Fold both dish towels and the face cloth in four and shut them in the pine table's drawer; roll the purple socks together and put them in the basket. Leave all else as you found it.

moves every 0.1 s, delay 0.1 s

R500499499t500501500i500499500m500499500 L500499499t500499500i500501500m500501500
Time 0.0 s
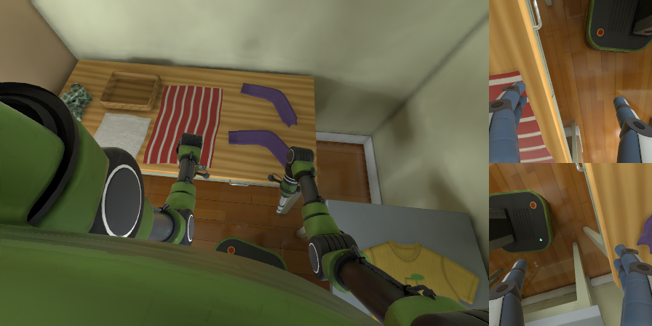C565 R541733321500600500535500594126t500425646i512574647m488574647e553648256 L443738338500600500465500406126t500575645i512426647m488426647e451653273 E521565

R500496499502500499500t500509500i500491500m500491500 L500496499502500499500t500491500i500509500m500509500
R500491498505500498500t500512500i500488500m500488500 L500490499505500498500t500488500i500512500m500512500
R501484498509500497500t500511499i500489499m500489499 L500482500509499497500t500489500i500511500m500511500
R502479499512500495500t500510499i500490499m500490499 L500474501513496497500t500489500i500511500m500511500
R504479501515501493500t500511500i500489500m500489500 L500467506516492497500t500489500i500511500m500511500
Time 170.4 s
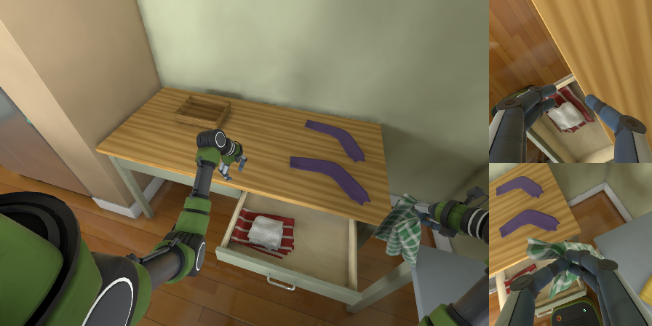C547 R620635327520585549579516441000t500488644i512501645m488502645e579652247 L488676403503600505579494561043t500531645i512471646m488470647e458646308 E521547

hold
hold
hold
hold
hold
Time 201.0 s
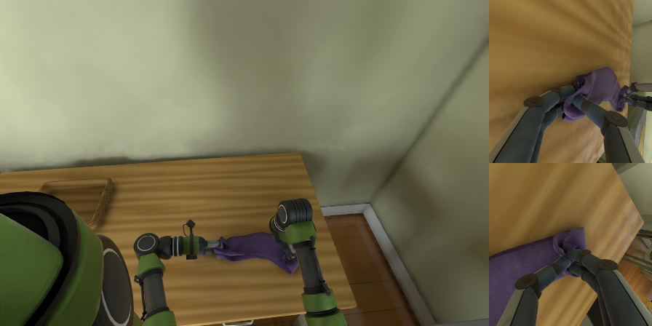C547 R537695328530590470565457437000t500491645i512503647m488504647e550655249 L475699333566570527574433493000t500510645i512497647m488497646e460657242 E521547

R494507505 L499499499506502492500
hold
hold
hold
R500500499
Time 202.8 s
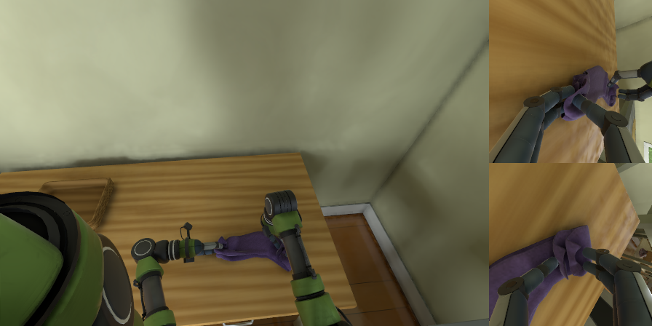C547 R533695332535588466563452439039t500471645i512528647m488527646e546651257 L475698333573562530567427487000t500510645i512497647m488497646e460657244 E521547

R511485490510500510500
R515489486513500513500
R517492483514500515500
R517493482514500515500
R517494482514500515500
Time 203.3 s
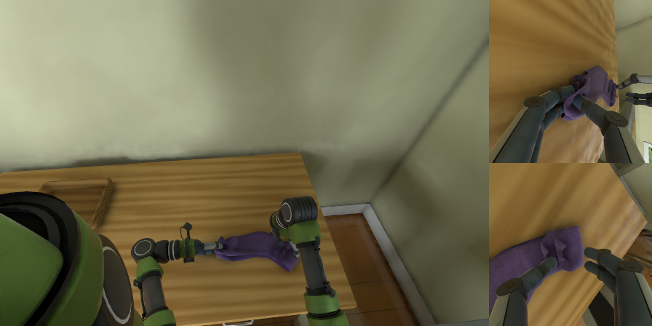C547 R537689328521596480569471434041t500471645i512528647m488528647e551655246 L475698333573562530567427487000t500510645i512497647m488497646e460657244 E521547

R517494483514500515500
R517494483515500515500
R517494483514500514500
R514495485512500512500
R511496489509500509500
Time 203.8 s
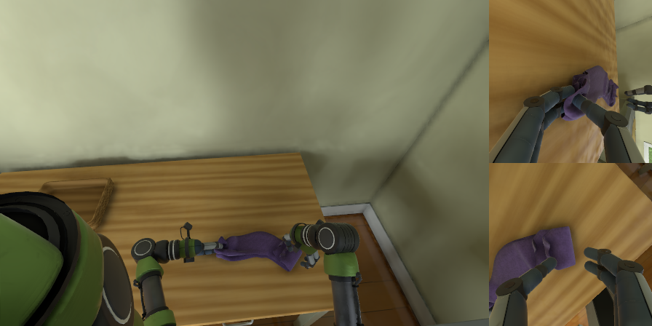C547 R543686322498600501572502431041t500471645i512528647m488528647e555659227 L475698333573562530567427487000t500510645i512497647m488497646e460657244 E521547

R506498493506500506500
hold
hold
hold
R498507501500499500500
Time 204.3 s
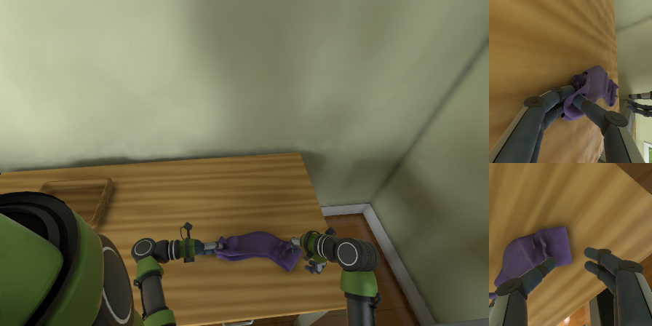C547 R546685319489599510571515431041t500471645i512528647m488528647e555659220 L475698334572562530567427487000t500510645i512497647m488497646e460657244 E521547

R497515502500497500500
R495524504499496499500
R495528505499495499500
R496527503
R498522502
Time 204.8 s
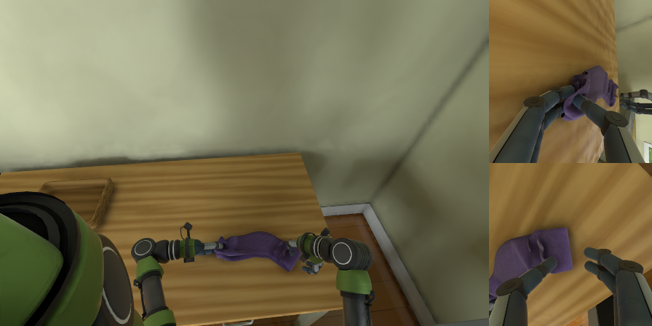C547 R545692321490599509574513434041t500471645i512528647m488528647e555659221 L475698334572562530567427487000t500510645i512497647m488497646e460657244 E521547

R499516500
R500511499
hold
R500503499
hold
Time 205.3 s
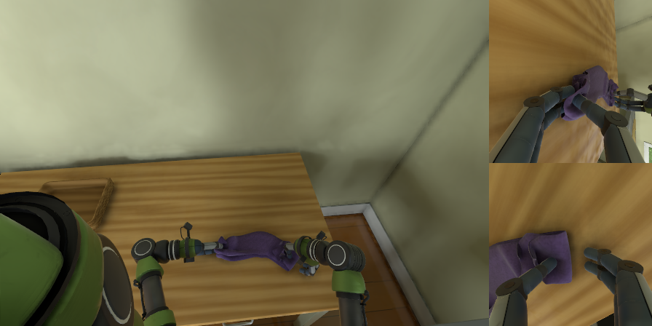C547 R544699321490599509575513435041t500471645i512528647m488528647e555659220 L475698334572562530567427487000t500510645i512497647m488497646e460657244 E521547

Rt500501500
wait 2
R499502500501499501500t500502500i500498500m500498500
R498503500502499502500t500505500i500495500m500495500
R498503501502500503500
R498503501502500503500t500505500i500495500m500495500
R497503501502500503500t500505500i500496500m500496500
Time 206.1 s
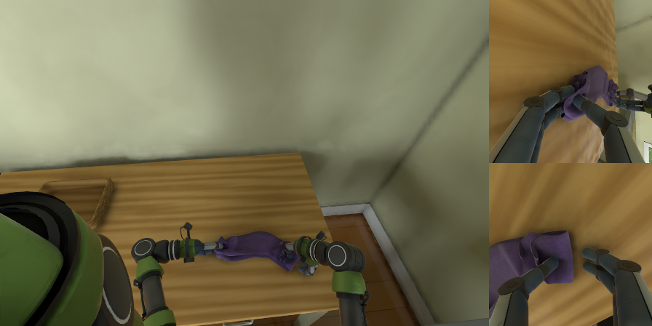C547 R544699322488599510575515436034t500474645i512525646m488525646e555659220 L475698334572562530567427487000t500510645i512497647m488497646e460657244 E521547

R497503501502500503500t500505500i500496500m500496500
R497503501502500503500t500505500i500496500m500496500
R498503501503500503500t500505500i500496500m500496500
R498503500503500504500t500505500i500497501m500496501
R498503500504500504500t500505500i500497501m500497501
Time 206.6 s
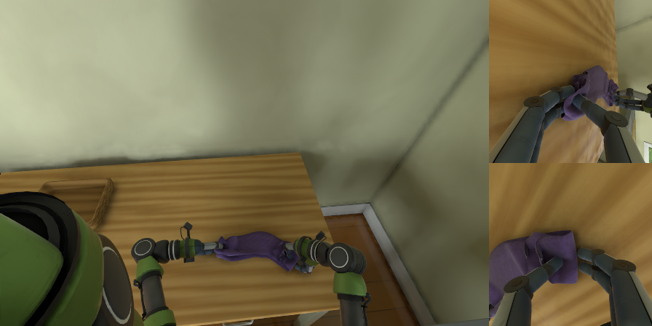C547 R543699323484598513575521437021t500480645i512519646m488518646e555659219 L475698334572562530567427487000t500510645i512497647m488497646e460657244 E521547

R498503500504500505500t500505500i500497501m500496501
R498503501505500506500t500505500i500496500m500496500
R498504501505500507500t500505500i500496500m500496500
R498504501506500507500t500505500i500496501m500496501
R498503500504500506500t500505500i500497501m500496501
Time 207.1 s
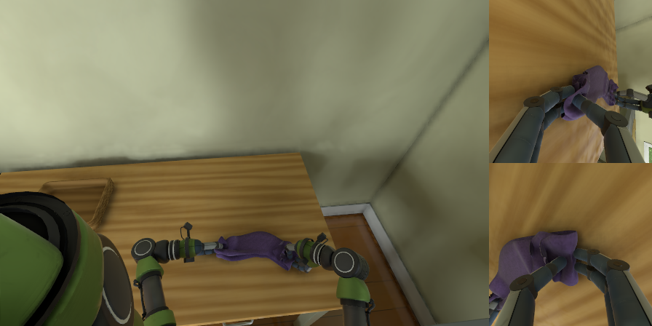C547 R542699324477595520573531439009t500486646i512513646m488512646e554659217 L475698334572562530567427487000t500510645i512497647m488497646e460657244 E521547

R499503499t500505500i500496501m500496501
R499503499501500501500t500506500i500495500m500495500
Rt500501500i500495500m500494500
Rt500501499i500494500m500493500
Ri500493499m500493499
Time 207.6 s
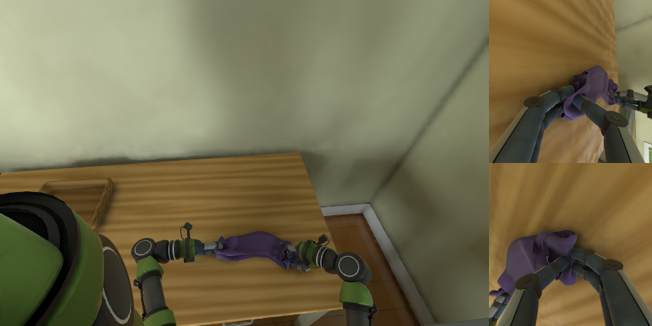C547 R541699324472593524571537440001t500489647i512508647m488507648e554659215 L475698334572562530567427487000t500510645i512497647m488497646e460657244 E521547

Ri500493499
Rt500514494i500492495m500491495
Rt500523489i500485492m500484491
Rt500530483i500480488m500479487
hold
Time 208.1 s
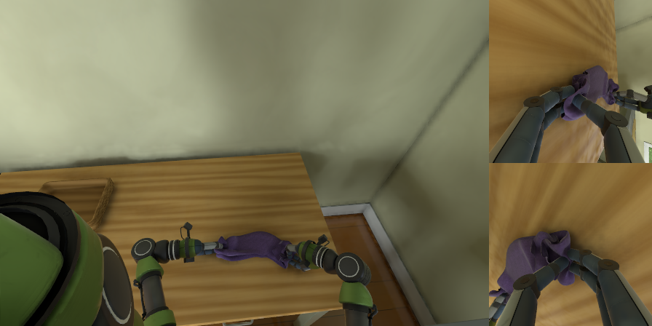C547 R541700324472593524571537440000t500489646i512504646m488503647e554659215 L475698334572562530567427487000t500510645i512497647m488497646e460657244 E521547

Rm500479488
R500501499499500499500
R497498502498499496500
R494492505496497493500
R489485509494495488500
R486480512493494484500
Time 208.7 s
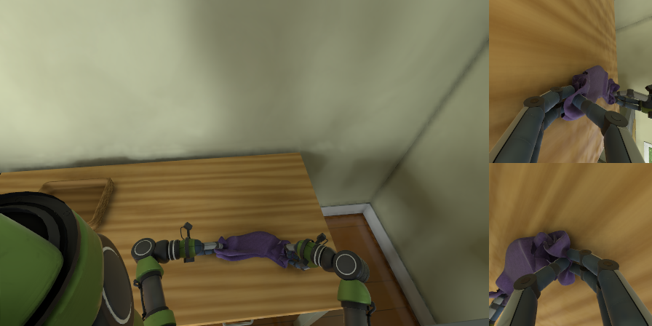C547 R540699325475594522573533440000t500490645i512503646m488503647e554659217 L475698334572562530567427487000t500510645i512497647m488497646e460657244 E521547

R483479515492494482500t500527485
R482481516491493481500
R482485516490493481500
R483488515490493482500
R483494515490493482500
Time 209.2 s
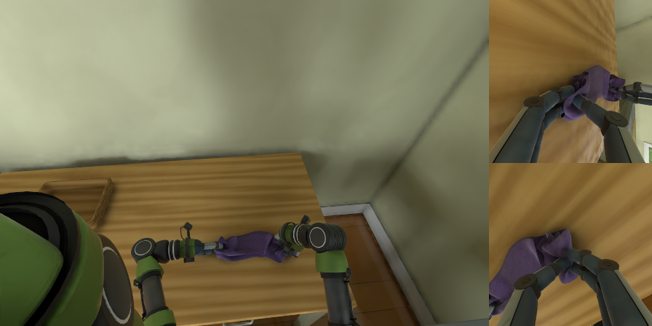C547 R534692330499600509584506445000t500491645i512503646m488504647e554658233 L475698334572562530567427487000t500510645i512497647m488497646e460657244 E521547

R483499515489493482500
R483505515488493482500
R483508514488493483500
R483510514488493483500
R483512514488493484500
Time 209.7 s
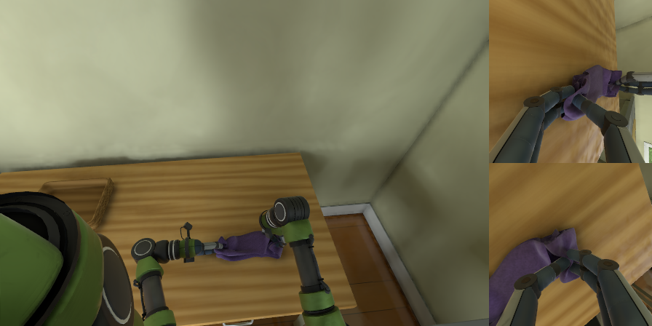C547 R528692337526596493586474456000t500491645i512503646m488504647e548654251 L475698333572562530567427487000t500510645i512497647m488497646e460657244 E521547

R486511512490494486500
R489509509492495490500
R494505505496497494500
hold
R500501499
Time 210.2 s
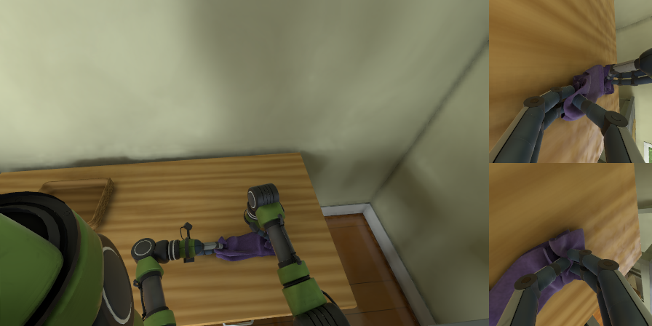C547 R522696342545588482582452469000t500491645i512503646m488504647e540647265 L475698333572562530567427487000t500510645i512497647m488497646e461657244 E521547

hold
hold
hold
R499499500t500522488i500485492m500482490
R497498501t500506495i500500497m500498496
R495496501t500487500i500518500m500517499
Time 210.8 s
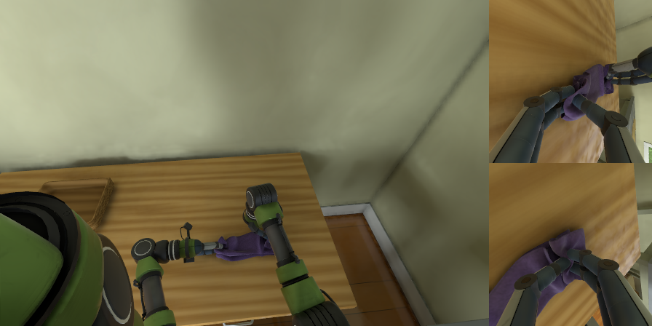C547 R522696342545588482582452469000t500491645i512503646m488504647e540647265 L475698333573562530567427487000t500510645i512497647m488497646e460657244 E521547

R494495501t500479501i500524501m500523500
R495490501t500477502i500524501m500524500
R496484501500501501500t500488500i500512500m500513500
R500480498503501505500t500497500i500504500m500504500
R505481495505502509500
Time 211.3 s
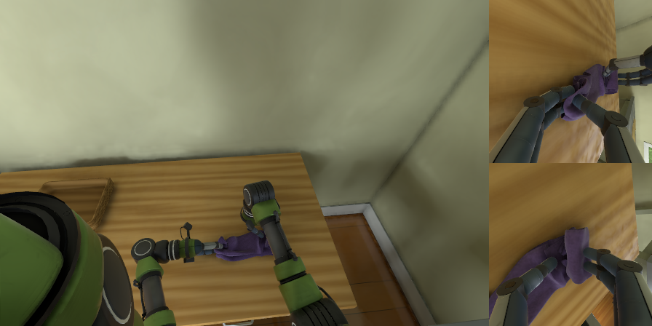C547 R520693343545588482582452469041t500470645i512528646m488528646e539646266 L475698333573562530567427487000t500510645i512497647m488497646e460657244 E521547

R511486490508503514500i500499500
R515491488509505517500 Lt500476487i500520489m500516491
R517494487510505519500 Lt500481491i500516492m500512494
R518495487510505520500 Lm500513494
R518495486510505520500 Lt500480490
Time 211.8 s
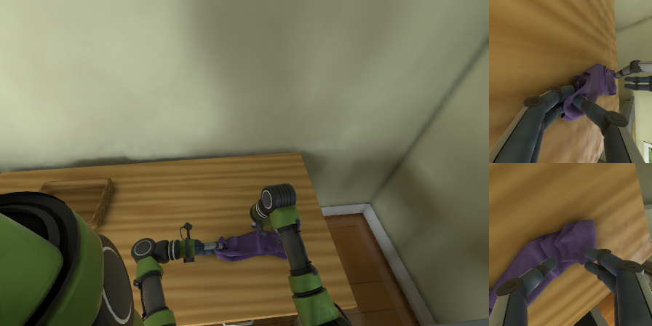C547 R523688340525596491588473460041t500471645i512528646m488528646e546651257 L475698333573562530567427487000t500510645i512497647m488497646e460657244 E521547

R518496486510506520500 Li500517491m500514493
R517496486509506520500
R517496487509505520500 Lt500479489
R515497489507504517500 Li500518490m500515492
R511497491506503514500 Lt500478488
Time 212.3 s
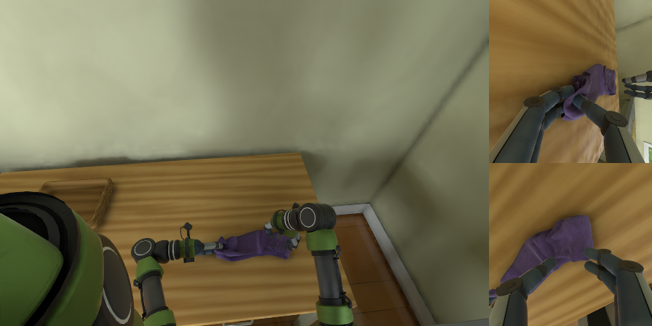C547 R530686335495600504587506452040t500471645i512528646m488528646e554657241 L475698333573562530567427487000t500510645i512497647m488497646e460657244 E521547

R506498495 Li500519490
R503499497 Lt500477488m500516492
Lt500477487m500516491
Lt500476487i500520489
Lm500517491
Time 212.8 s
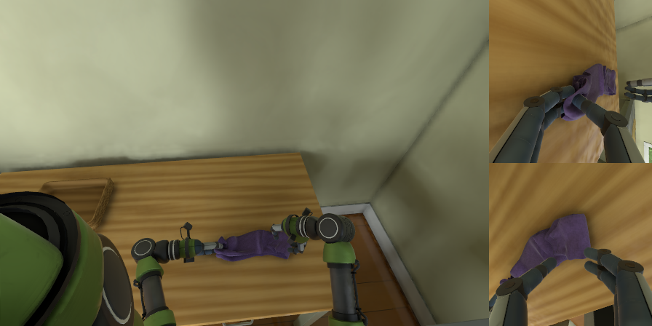C547 R533685333483598510584520450040t500471645i512528646m488528646e555658235 L475698333572562530567427487000t500510645i512497647m488497646e460657244 E521547

Lt500475486
Li500521488m500518490
hold
R500499499 Lt500474485
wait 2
R506505500500498500500
R512512500500494501500
R520521501500491501500
R524526501501489500500
R520526500501491500500
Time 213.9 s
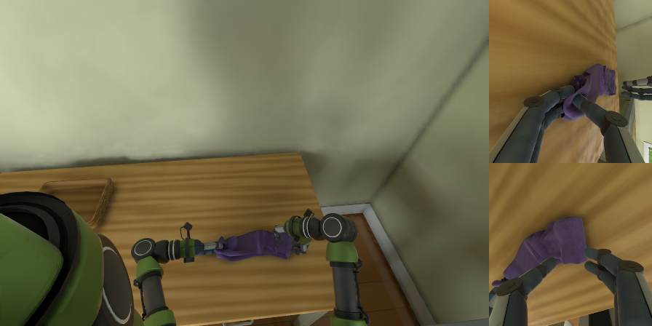C547 R536689333482598509587520455040t500471645i512528646m488528646e556658236 L475698334572562530567427487000t500510645i512497647m488497646e460657244 E521547

R512523499500494500500
R505518499
R501513499
hold
hold
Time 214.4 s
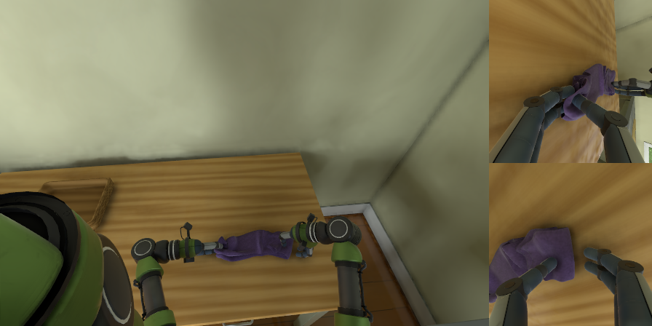C547 R541698333481598507590520463040t500471645i512528646m488528646e557657237 L475698333572562530567427487000t500510645i512497647m488497646e460657244 E521547

hold
R499502500501500500500t500505500i500496500m500496500
R498503500502499501500
R497503500502499502500t500505500i500496500m500496500
R496503500502500504500t500505500i500496500m500496500
R496503500501500504500t500505500i500496501m500497501
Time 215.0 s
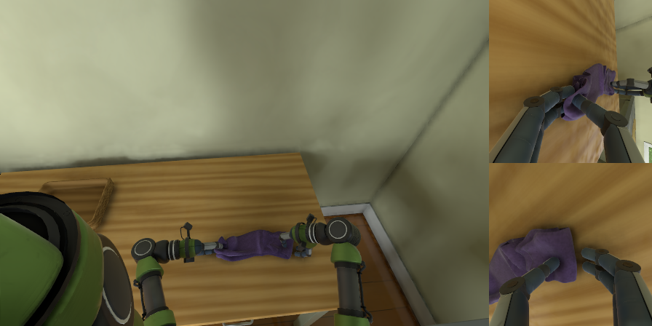C547 R541699334481598509591521464032t500475645i512524646m488524646e557658237 L475698334572562530567427487000t500510645i512497647m488497646e460657244 E521547

R496503500502500505500t500505500m500497501
R497503500502500505500t500505500i500497501m500497501
R497503500502500506500t500505500i500496501m500496501
R496503500502500507500t500505500i500496501m500497501
R496503500503500508500t500505500i500496501m500497501
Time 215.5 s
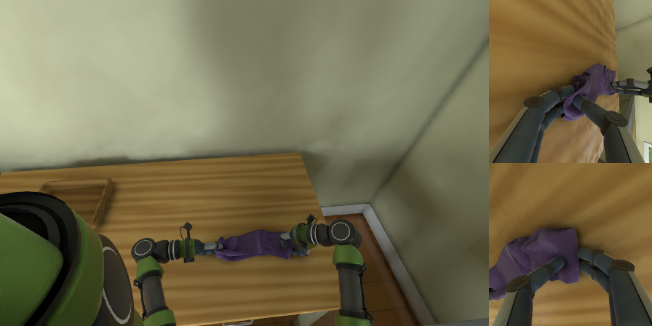C547 R540699334474596511589528464018t500482645i512518646m488518646e557658237 L475698334572562530567427487000t500510645i512497647m488497646e460657244 E521547

R496504500503500509500t500505500i500496500m500496500
R497504499504500510500t500505500i500495500m500496500
R497503499505500512500t500505500m500497501
R498503499506501513500t500506500i500496501m500497501
R498503499504501510500t500506500i500496501m500497501
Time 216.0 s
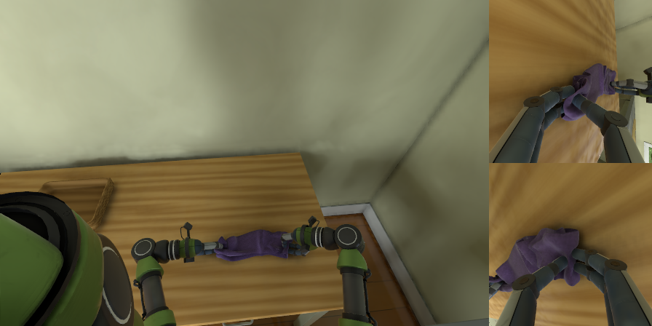C547 R538700335462591516585541466005t500488646i512510646m488511646e558658235 L475698334572562530567427487000t500510645i512497647m488497646e460657244 E521547

Ri500496500m500496500
Rt500502499i500494500m500496501
Rm500495500
Ri500499499m500495500
R499502499m500494499
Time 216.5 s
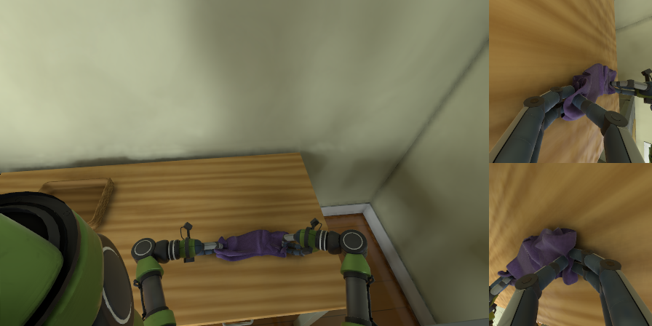C547 R538700335454587519580550467001t500488647i512506648m488507647e558658234 L475698334572562530567427487000t500510645i512497647m488497646e460657244 E521547

Rt500509496i500495498m500496498
Rt500518491i500487495m500489494
Rt500527485i500480491m500483490
Rt500528484i500478489m500480489
Rt500528484
hold
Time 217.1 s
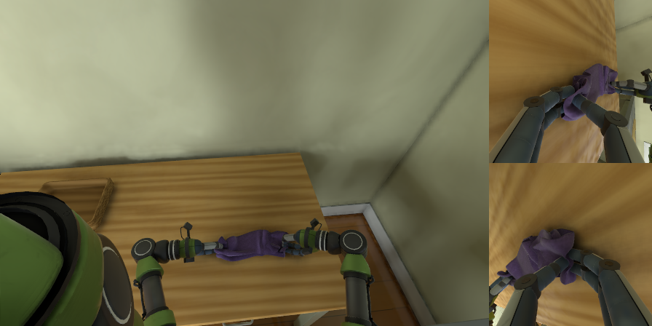C547 R538700335454587519580550467000t500490646i512505647m488505646e558658234 L475698334572562530567427487000t500510645i512497647m488497646e460657244 E521547

hold
R495496500500498496500
R490491501501496492500
R484483502502494486500
R479478502502492482500
R476476503502491479500
R475478503501490478500
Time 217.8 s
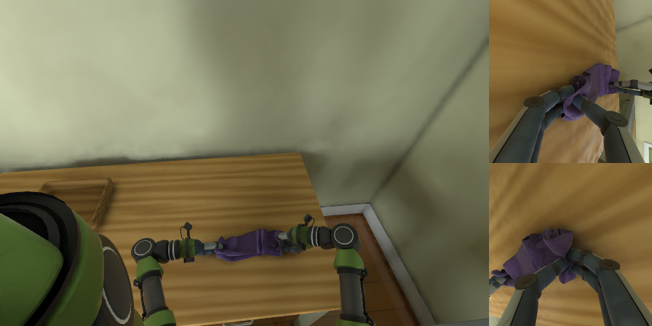C547 R533696335465592518588539473000t500491646i512505647m488505646e557658235 L475698333572562530567427487000t500510645i512497647m488497646e460657244 E521547

R476481503500490478500
R476483503500489478500
R476487503499489479500
R475493503498489479500
R475500503497490479500
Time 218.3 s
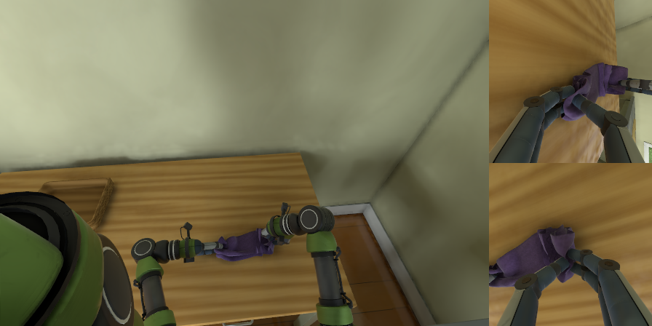C547 R524688337495599516599507488000t500491645i512505647m488505646e553656243 L475698333572562530567427487000t500510645i512497647m488497646e460657244 E521547

R475505503497490478500
R475509503497490478500
R476510502496489479500
R476512503495490479500
R477513502494490480500
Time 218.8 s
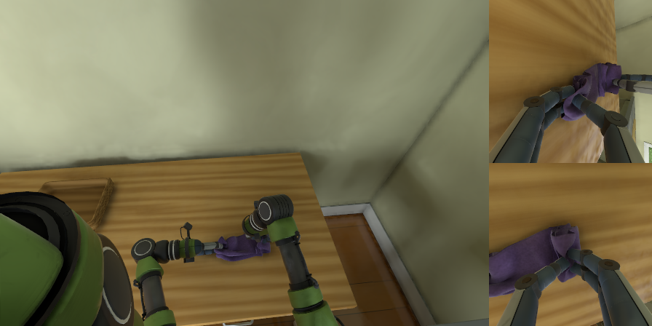C547 R514690339525596512597474504000t500491645i512505647m488505646e544653253 L475698333572562530567427487000t500510645i512497647m488497646e460657244 E521547

R479513502495492483500
R484510501496494487500
R491506501498496492500
hold
hold
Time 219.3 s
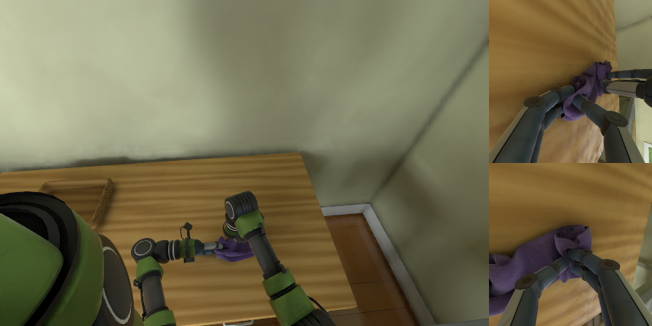C547 R506695340546588509587453517000t500492645i512505647m488505646e535648261 L475698333572562530567427487000t500510645i512497647m488497646e461657244 E521547

hold
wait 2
R498499498t500523487i500482490m500483491
R496498498t500509494i500495495m500496496
R494497498t500493499i500509499m500510499
R494495498t500487500i500514500m500515500
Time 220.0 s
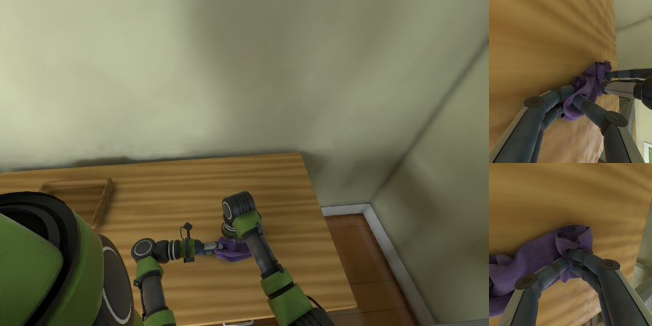C547 R505695340547588510586452518000t500492645i512506646m488505646e534647261 L475698333573562530567427487000t500510645i512497647m488497646e460657244 E521547

R496490497t500486501i500515501m500515501
R499483496t500491501i500510501m500509501
R509479490502500501500t500497501i500503501m500503501
R520478483505500501500
R534481475507499502500t500501500i500499500
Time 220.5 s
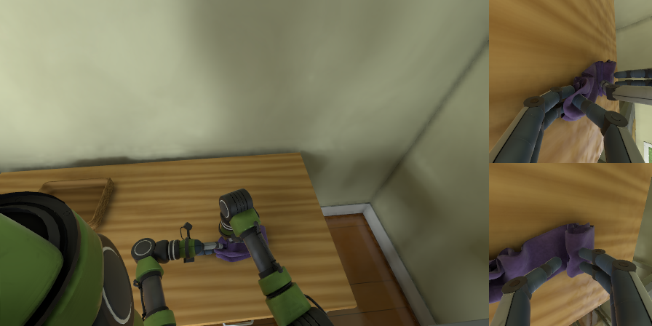C547 R504690338546588510586452518026t500478645i512521647m488521646e534648261 L475698333573562530567427487000t500510645i512497647m488497646e461657244 E521547

R542484470508499502500 L502498499t500476487i500520489m500516491
R546487469508498502500 L503495500499500503500t500482491i500515492m500512494
R545489470508499501500 L506488503498501506500t500485493i500513494m500510495
R541490473508499501500 L512476507496502512500t500484492i500514493
R537491475507499501500 L518464510494503518500t500483492m500511495
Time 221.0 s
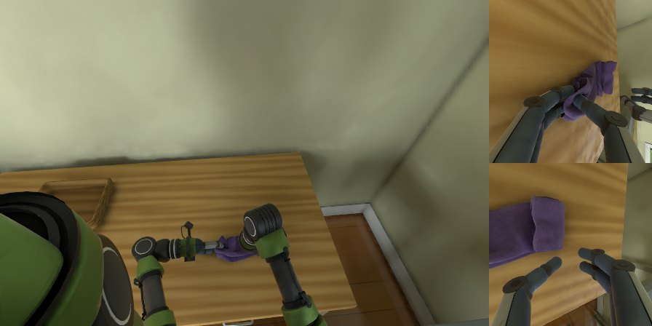C547 R521683327543588521588454514025t500479645i512520647m488521647e545656244 L476697334571564529569429488000t500510645i512497647m488497646e460657243 E521547

R535491476507499501500 L524457512493503522500
R535491476506499501500 L529456514493502524500i500515492m500512494
R536491476507499502500 L536461514495500525500t500482491
R536491477507499502500 L542467514497499525500i500516492
R532492479506499501500 L547475512498498525500t500480490i500517491m500514493
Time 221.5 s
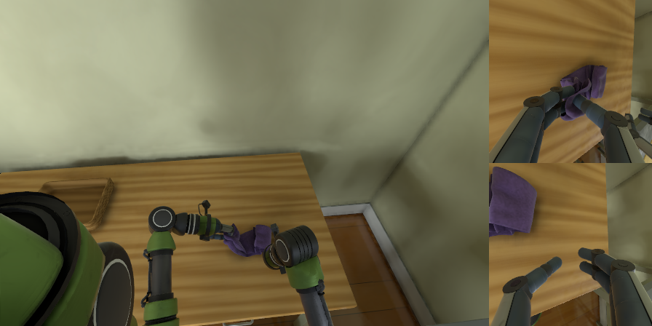C547 R536679317540586531589455511025t500479645i512520647m488521647e553659227 L485682339547586520588454491000t500510645i512497647m488497646e454658246 E521547

R526494482505499501500 L548483510498498525500t500478488i500519490m500515492
R518495487 L548491508497499525500t500475486i500521488m500517490
R512497491502500500500 L547499505496500525500i500522488m500518490
R507498495 L545508503495500525500
R504499496501500500500 L542516500494500525500
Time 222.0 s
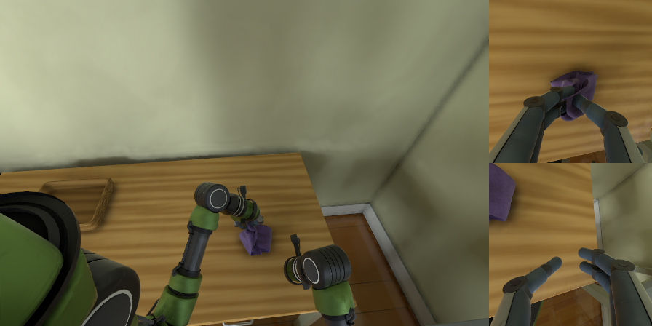C547 R547677311538584538589456509025t500479645i512520647m488521647e556659215 L505675344511598516599490494000t500510645i512497647m488497646e453659264 E521547

R502499497 L538526497493500525500
L533533495493501525500
L527533495494501521500
L519527496496501516500
L511516497498500509500
